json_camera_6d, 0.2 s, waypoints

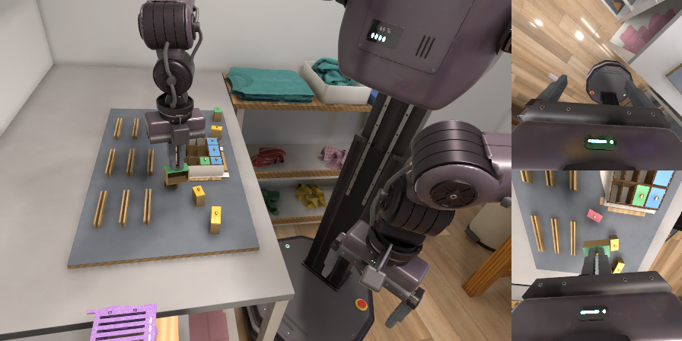R -175 -17 686, -14 77 62, 89 -17 41, 6. L 171 203 516, -14 77 62, -73 -50 47, 110. Base. Camera 564, 14 -78 -62
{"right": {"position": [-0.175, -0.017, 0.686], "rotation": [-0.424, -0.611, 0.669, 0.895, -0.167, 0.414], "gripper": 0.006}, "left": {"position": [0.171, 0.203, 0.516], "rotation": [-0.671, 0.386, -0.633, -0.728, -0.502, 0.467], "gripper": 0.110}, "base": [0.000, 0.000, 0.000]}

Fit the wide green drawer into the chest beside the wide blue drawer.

{"right": {"position": [-0.166, -0.039, 0.719], "rotation": [-0.006, -0.625, 0.780, 0.990, 0.105, 0.092], "gripper": 0.000}, "left": {"position": [0.171, 0.204, 0.517], "rotation": [-0.672, 0.386, -0.632, -0.728, -0.502, 0.467], "gripper": 0.110}, "base": [0.000, 0.000, 0.000]}
